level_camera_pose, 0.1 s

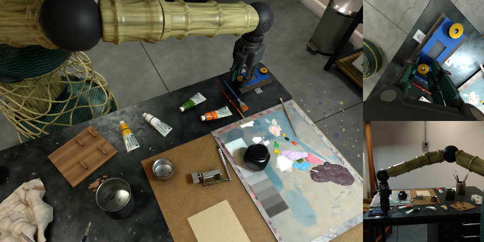R 214 685 649, 0 100 0, 72 0 -69, 31. Base. Camera 1430, 1 83 56, 100 -1 0
R553671412500600500572500431031 B500500500

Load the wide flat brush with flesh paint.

R554671412500600500595500469031
